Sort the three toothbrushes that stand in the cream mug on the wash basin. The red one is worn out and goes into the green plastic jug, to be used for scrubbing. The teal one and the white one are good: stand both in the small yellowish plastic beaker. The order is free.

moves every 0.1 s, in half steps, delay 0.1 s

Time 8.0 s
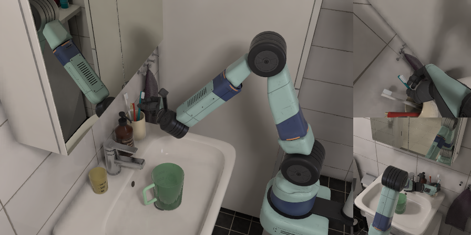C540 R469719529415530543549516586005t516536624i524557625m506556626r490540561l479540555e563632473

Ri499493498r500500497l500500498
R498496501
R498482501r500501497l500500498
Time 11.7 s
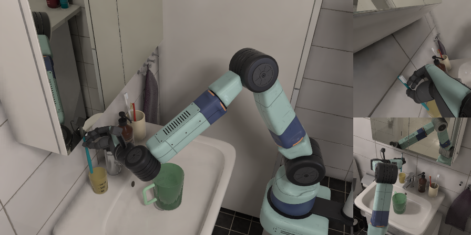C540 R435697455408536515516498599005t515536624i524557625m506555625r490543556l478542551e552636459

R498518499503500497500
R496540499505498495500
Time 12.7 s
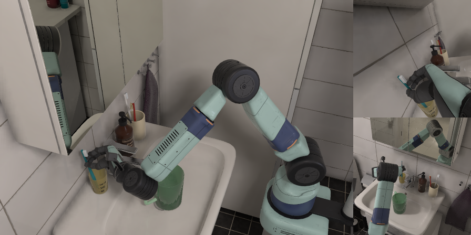C540 R433719454412544516513488599005t515536624i524557625m506555625r490543556l478542551e540644458

hold
hold
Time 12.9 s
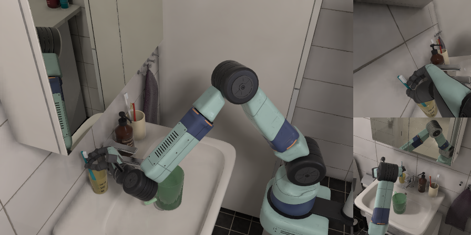C540 R433719454412544516513488599005t515536624i524557625m506555625r490543556l478542551e540644458

Rt500511497i499496499m499493497
Rt500504499i500498499m500498499
Rt500499500i500501500m500501500
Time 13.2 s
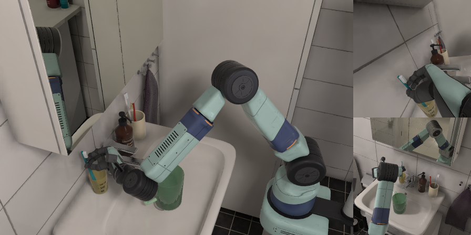C540 R433719454412544516513488599006t515535625i524557625m506556625r490543556l478542551e540644458

Rt500497500i500503500m500503500
Rt500495500i500505500m500505500
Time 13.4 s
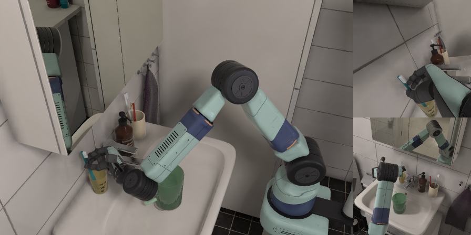C540 R433719454412544516513488599009t516534625i524558625m506557626r490543556l478542551e540644458

Rt500490500i500510500m500512500r500500503l500498504
Rt500493500i500507500m500509500r500499504l500499503
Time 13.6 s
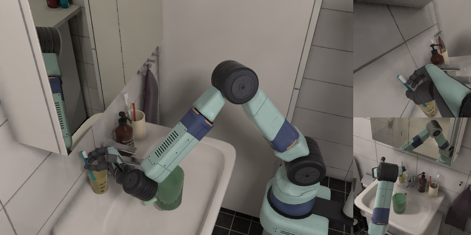C540 R433719454412544516513488599018t515530625i524563625m506562626r490542556l478541551e540644458

Rt500496500r500498507l501498506
Rr500499504l500500503
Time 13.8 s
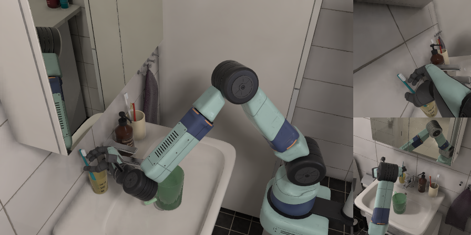C540 R433719454412544516513488599026t515526625i524567625m506567625r490541560l478540554e540644458

Rr500500504l500500503
R502498499t500501500r500500502l500500502
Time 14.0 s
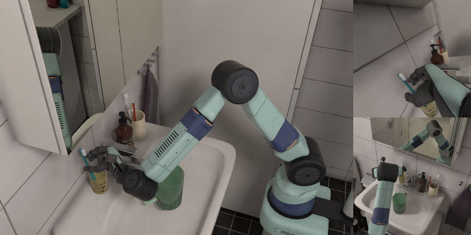C540 R433719454412544516513488599026t515526625i524567625m506567625r490541563l478540557e540644458

R515496496r500500502
R533490493r500500502
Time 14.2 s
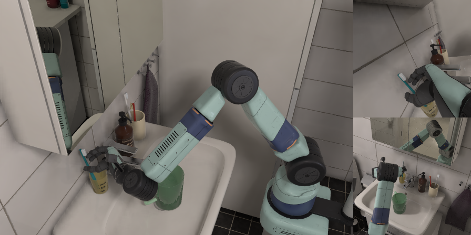C540 R433719454412544516513488599026t515526625i524567625m506567625r490541564l478540558e540644458

R558472491l501500501
R574452490500498500500r500499501
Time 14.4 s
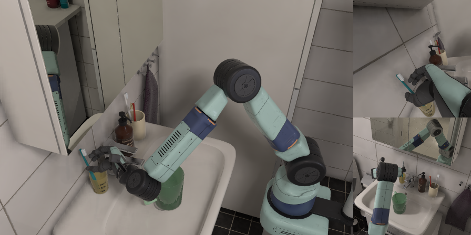C540 R438718453412544516512488599025t515526625i524567625m506567625r490541565l478540558e543642457

R587432493500494500500
R591422498502492501500l500499501
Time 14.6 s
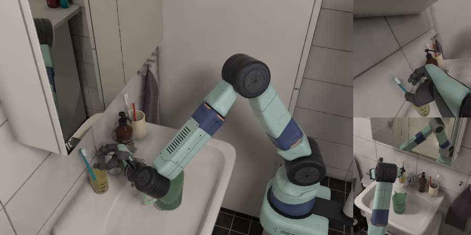C540 R445712452411544515511488599025t515526625i524567625m506567625r490540566l479540559e551636458

R591424521502490501500
R587436545502490501500
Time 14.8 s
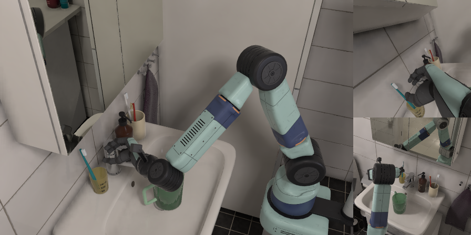C540 R453705453411543513508488599025t515526625i524567625m506567625r490540566l479539560e562631458

R575460579501490502500
R562484599501492502500
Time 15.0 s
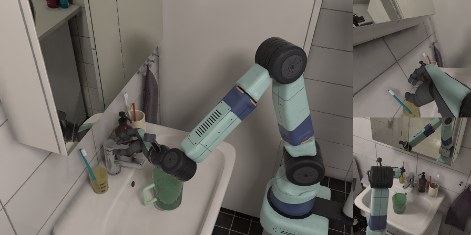C540 R460700459410543510505487599025t515526625i524567625m506567625r490540566l479539560e573626459

R550502615501492502500
R542510619502492501500
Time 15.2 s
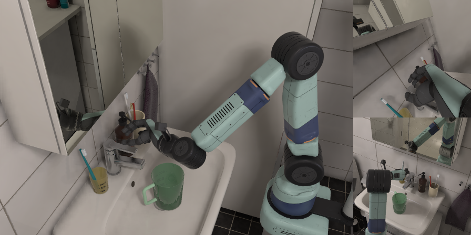C540 R465700468410542508503487599025t515526625i524567625m506567625r490540566l479539560e581624459

R541512622502492501500
R539514622502492501500
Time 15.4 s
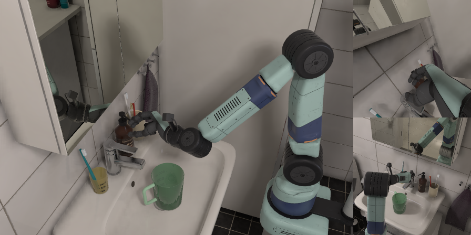C540 R468701479409541506500486599025t515526625i524567625m506567625r490540566l479539560e586623459

R541514623501492502500
R539514622501492502500
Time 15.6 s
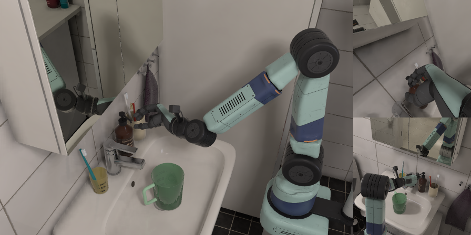C540 R471702490409541504498486599025t515526625i524567625m506567625r490540566l479539560e589623459

R536518619501494502500
R530522612502494501500
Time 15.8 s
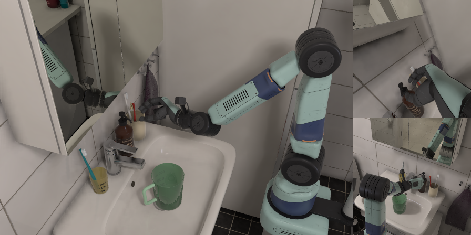C540 R475703500408540502496486599025t515526625i524567625m506567625r490540566l479539560e591623460

R517530595502494501500
R504534576502492501500
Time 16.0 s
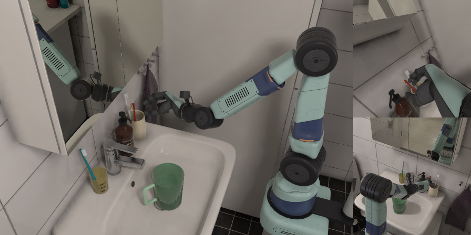C540 R477706509408540500494485599025t515526625i524567625m506567625r490540566l479539560e589623462

R492534546
R485528523501496502500
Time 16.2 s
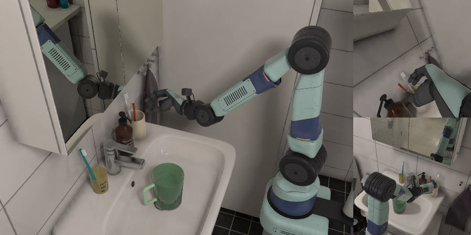C540 R477709514408539498492485598025t515526625i524567625m506567625r490540566l479539560e585624466

R488516507501498502500
R494508502
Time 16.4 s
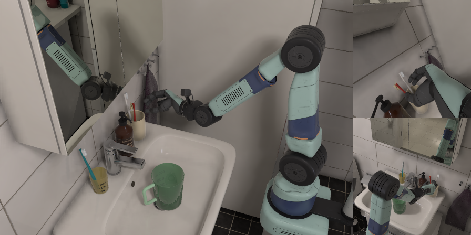C540 R475711515408539498491485598025t515526625i524567625m506567625r490540566l479539560e583625468

hold
hold
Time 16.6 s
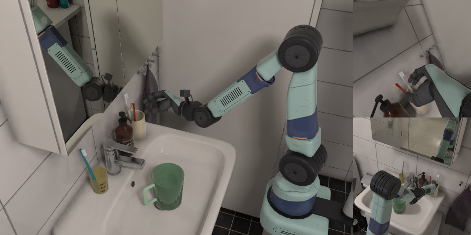C540 R475711515408539497491485598025t515526625i524567625m506567625r490540566l479539560e582625468

R485506500e490504515
R469512500
R452520500
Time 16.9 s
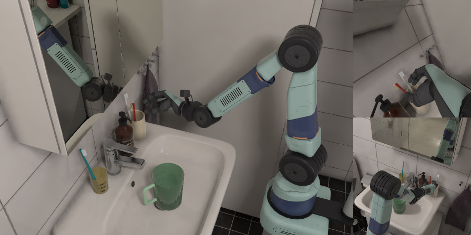C540 R474712515408539497491485598025t515526625i524567625m506567625r490540566l479539560e581626470

R448520498
R454520498
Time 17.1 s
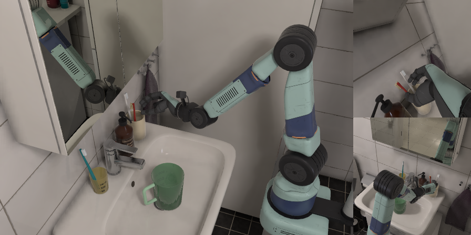C540 R470713515408539497491485598025t515526625i524567625m506567625r490540566l479539560e577627473

R465516499
R479510499
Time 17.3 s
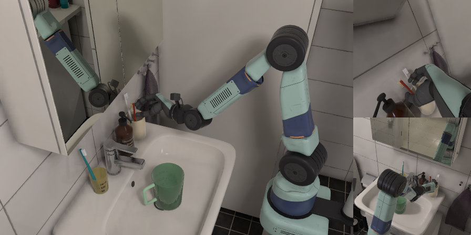C540 R466715515408539497491485598025t515526625i524567625m506567625r490540566l479539560e573628474

hold
hold
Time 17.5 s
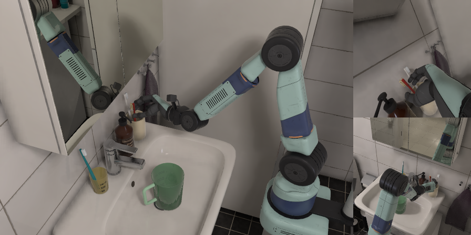C540 R464716515408539497491485598025t515526625i524567625m506567625r490540566l479539560e572629475

hold
Rt500506500i500496500m500495500
hold
